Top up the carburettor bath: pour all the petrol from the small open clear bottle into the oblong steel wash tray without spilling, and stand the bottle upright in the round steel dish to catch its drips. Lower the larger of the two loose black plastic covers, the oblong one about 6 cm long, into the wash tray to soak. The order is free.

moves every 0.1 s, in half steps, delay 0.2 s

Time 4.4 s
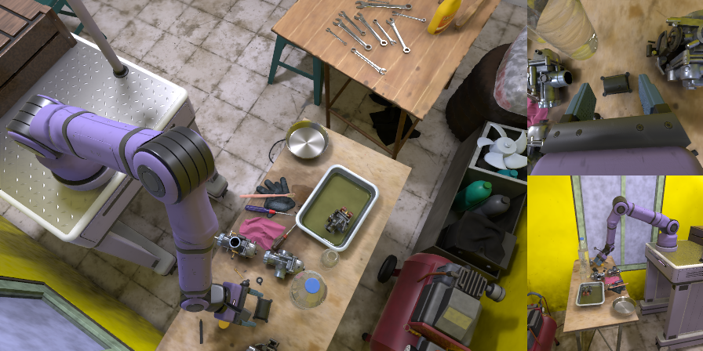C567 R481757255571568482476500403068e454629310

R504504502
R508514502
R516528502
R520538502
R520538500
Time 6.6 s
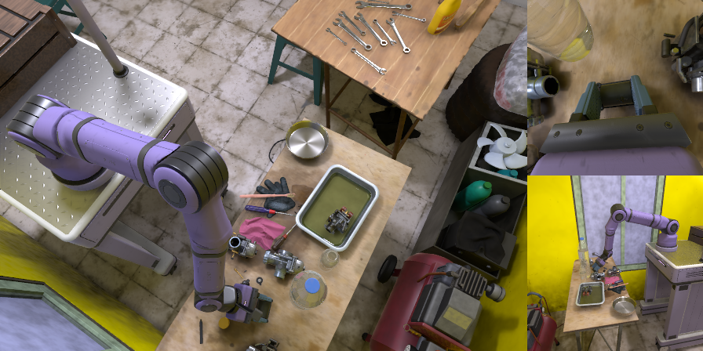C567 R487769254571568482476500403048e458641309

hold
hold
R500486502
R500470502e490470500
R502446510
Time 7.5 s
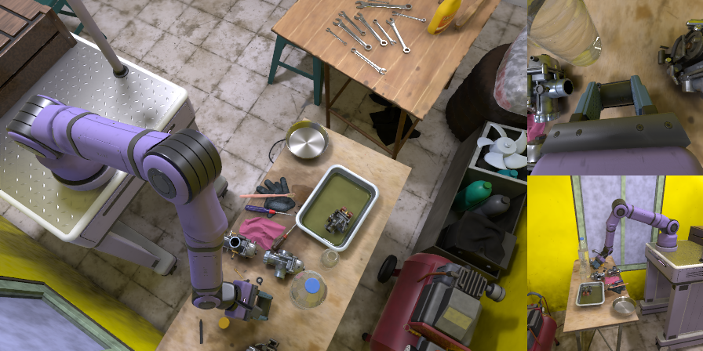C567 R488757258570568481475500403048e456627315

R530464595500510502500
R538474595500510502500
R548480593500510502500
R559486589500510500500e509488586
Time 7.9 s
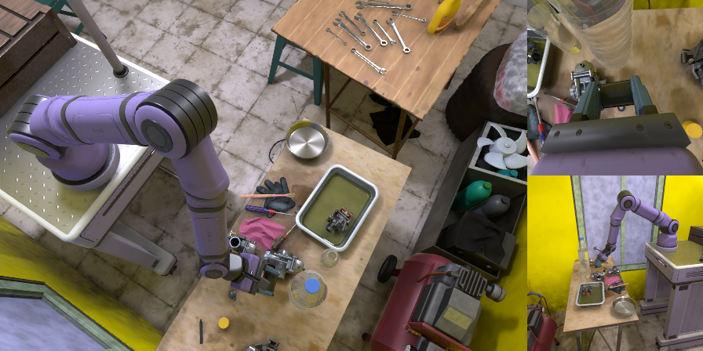C567 R494748277568570477468500405048e457618334

R565492581500510500500e509498580
R571496577500510500500e511508580
R573500577498508498500e513516582
R573502575498508498500
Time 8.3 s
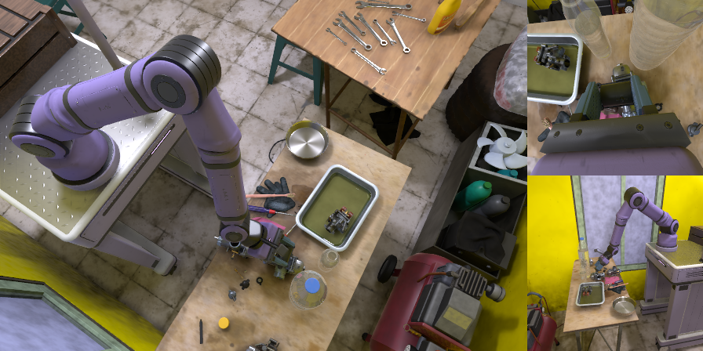C567 R507746295565570472461500408048e459616352

R573502571500510498500
R577502571500510498500
R577504571498510498500
R577506571498510498500
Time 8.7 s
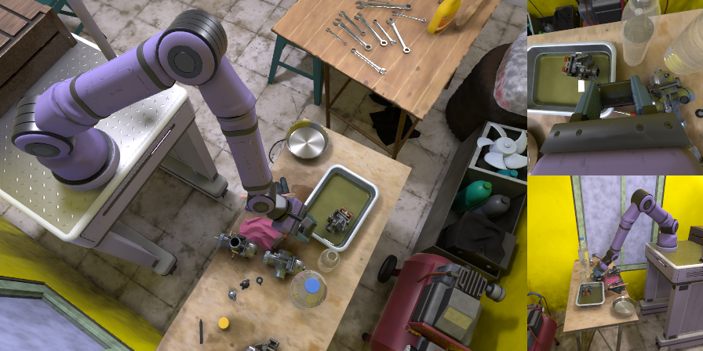C567 R524747311564569468455500411048e461622370

R577508569500510498500
R577508567500508498500
R577508565498508498500
R573508561498508498500
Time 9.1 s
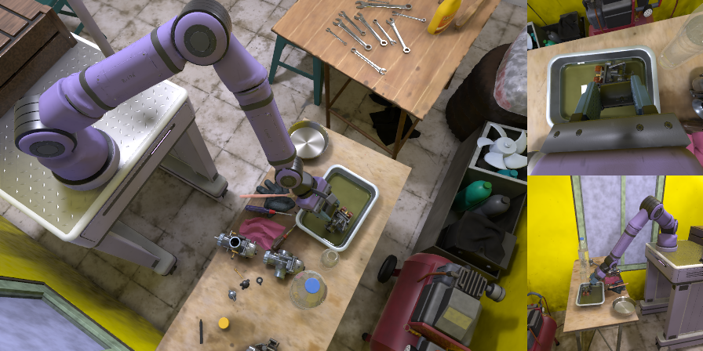C567 R541749327562569463448500415048e462633388

R565506557500508498500
R545504541500506500500
R526502524
R510498508
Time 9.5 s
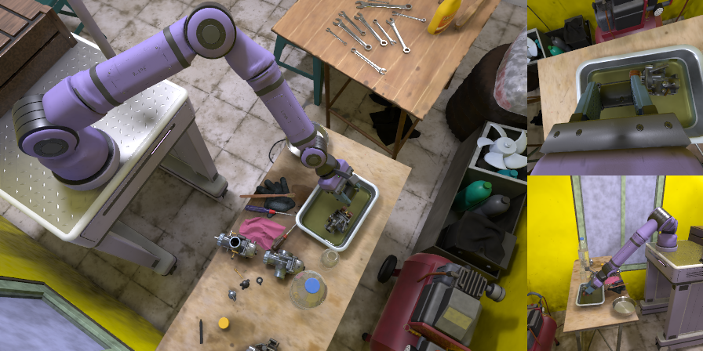C567 R556752340560568459443500418048e461647401

R502496502500500498500
R498496500
hold
hold
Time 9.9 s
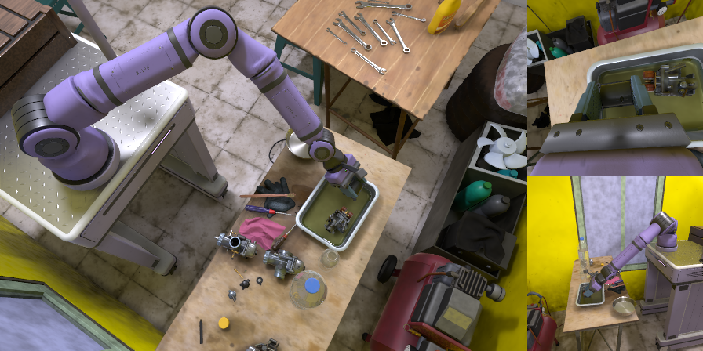C567 R559752342560568458443500418048e461648402

hold
hold
R496496494
hold
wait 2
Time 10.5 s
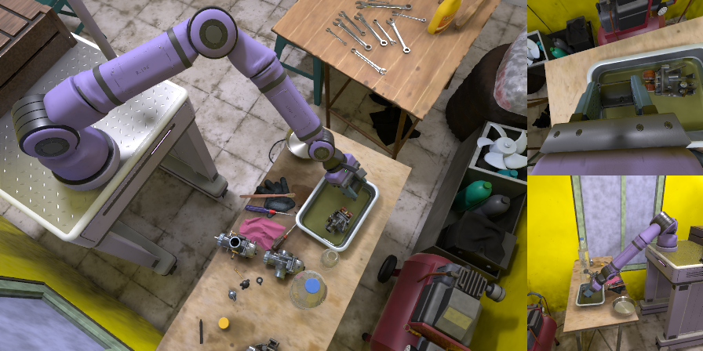C567 R559752341560568458442500418048e461648402

R496504500
R496514500
R496526500
R496534500
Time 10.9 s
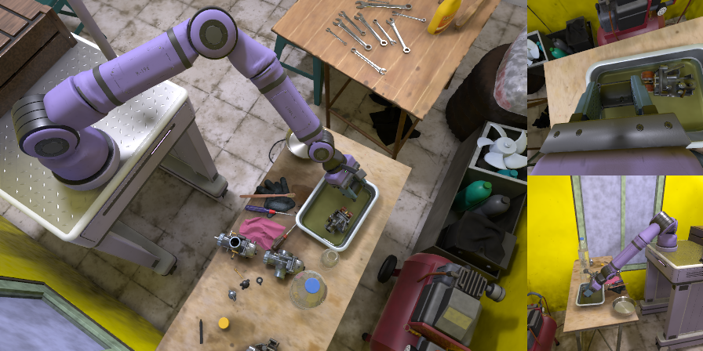C567 R558753341560568458443500418048e462649402

R494536498
R496534500500502500500
R496532500
R498526500
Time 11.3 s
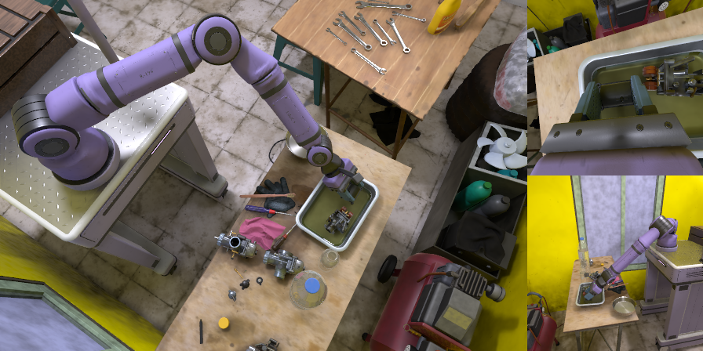C567 R558761341560568458442500418048e463656402

R498520500
R498514500
hold
hold
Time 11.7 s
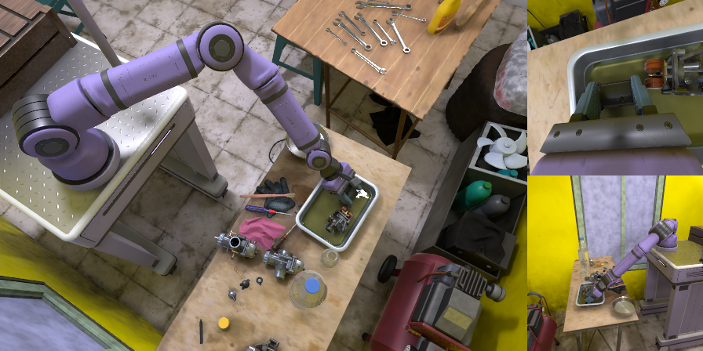C567 R558767341560568457442500419048e463661403

R498498500
hold
hold
hold
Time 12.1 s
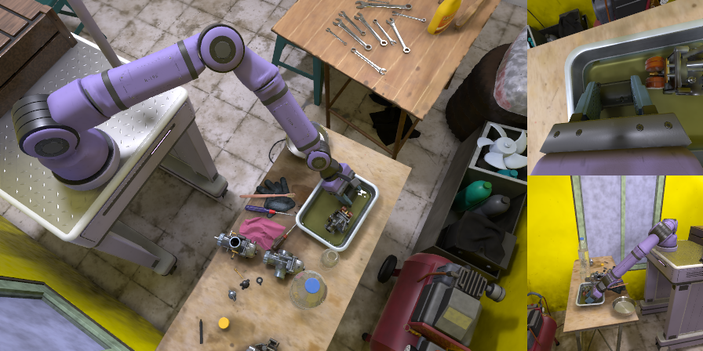C567 R558768341559568457442500419048e463662403

R498496502
hold
hold
R498498500
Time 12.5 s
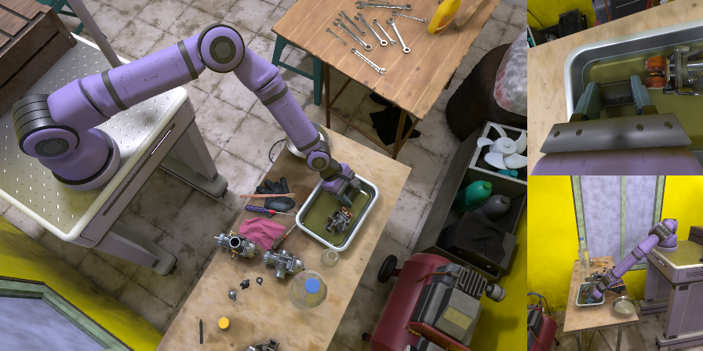C567 R558767341559568457442500419048e463662403

hold
hold
R498496500500500500510
R498496500500500500507
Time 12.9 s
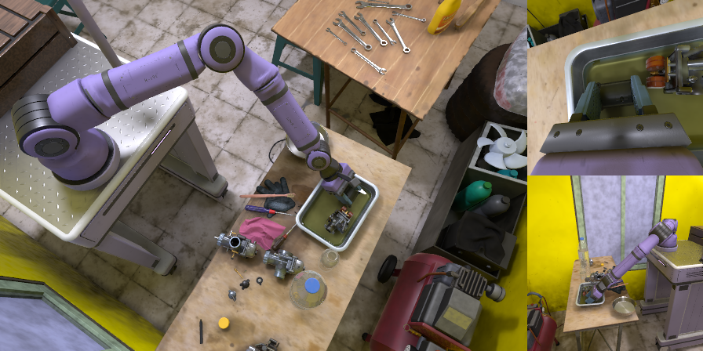C567 R558768341559568457442500419048e463662403

hold
R498498500
hold
hold
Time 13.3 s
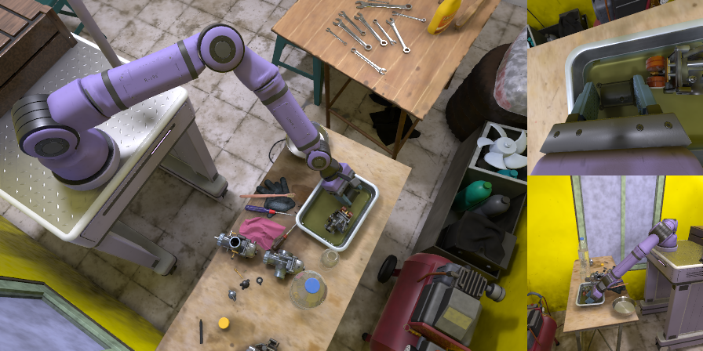C567 R558767341559568457442500419055e463662403

hold
R498484502
R496468502
R492444504
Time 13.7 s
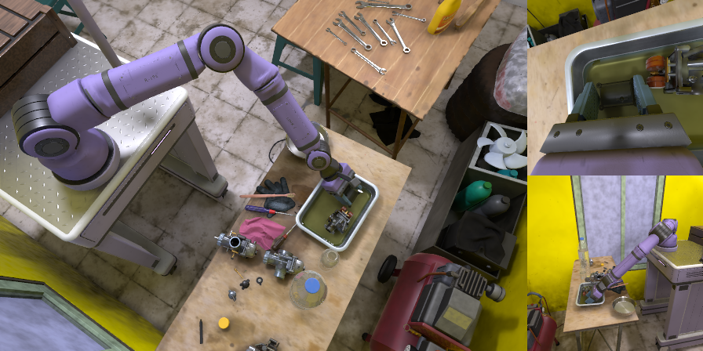C567 R558767341559568457442500419055e463661403

R488424502500500498521
R480414490496502496500
R468414471492506492500e478440516
R455430447490510486500e480466522
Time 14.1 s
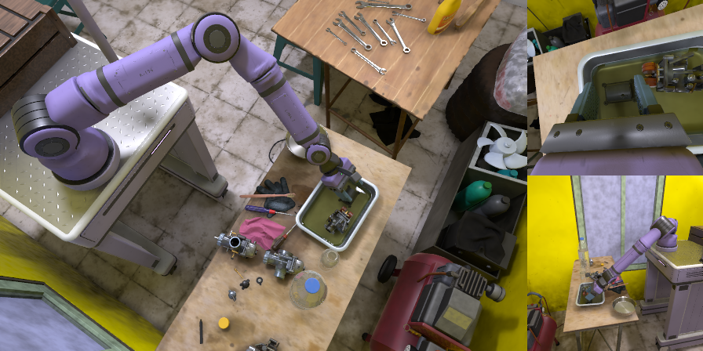C567 R556754341560567457442500419076e460648405

R445446423486514482500e486496528
R439464413482516482500e491522530
R438472407480516482500
R436478405482516482500
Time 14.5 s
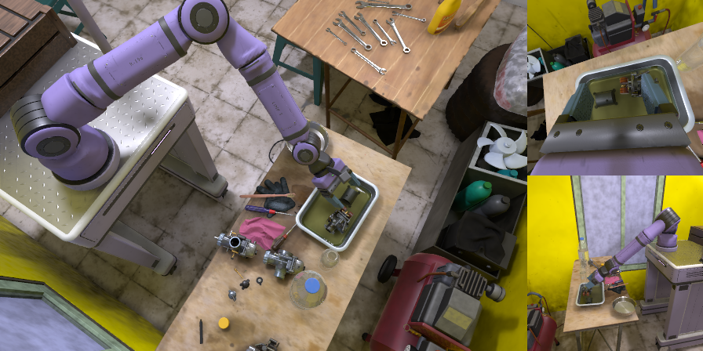C567 R546741329563557447435500424076e457645410

R436484407482516482500
R439486411482516484500e508558506
R445488423484514486500
R459490443488510490500
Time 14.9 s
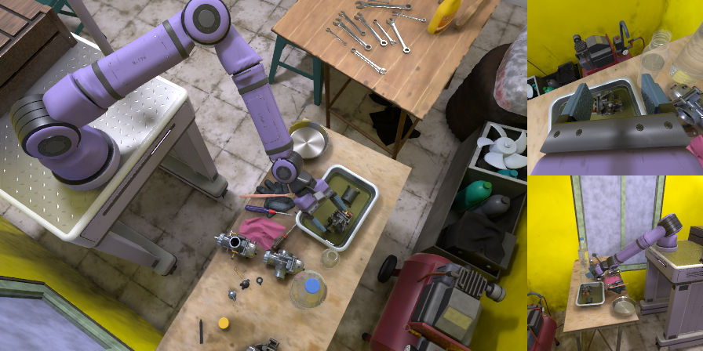C567 R533737308562540433427499432076e458655412

R475494466492506494500
R488496484
hold
hold
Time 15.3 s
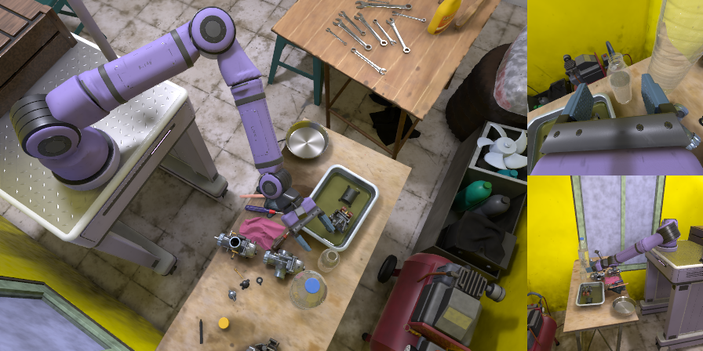C567 R525736297560531426423500437076e459661412

hold
hold
hold
hold
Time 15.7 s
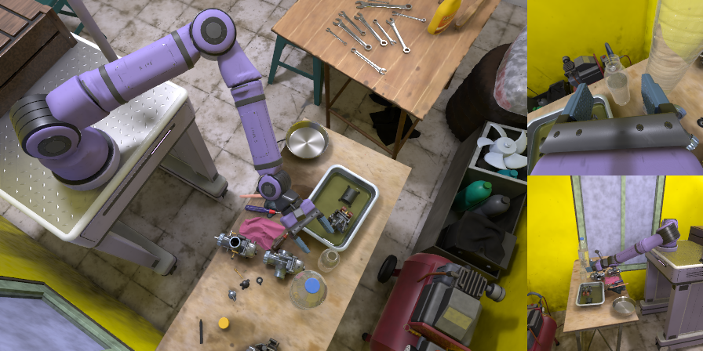C567 R525736297560531426423499437076e459661412

hold
hold
R502508496
R506518492
